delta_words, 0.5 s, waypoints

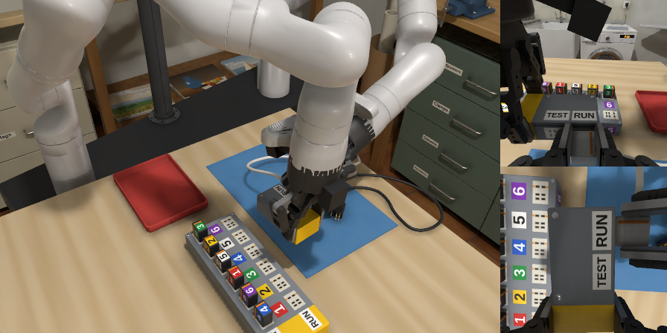R 84 540 500, -4 100 6, 80 0 60, 50. L 83 530 589, -73 38 -57, -62 0 79, 24. Camera 653, 0 65 76, 100 0 0

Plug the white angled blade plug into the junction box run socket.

R right 5 up 2 away 10 tipaway 1 ccw 1 close 10 L up 2 ccw 1 close 24
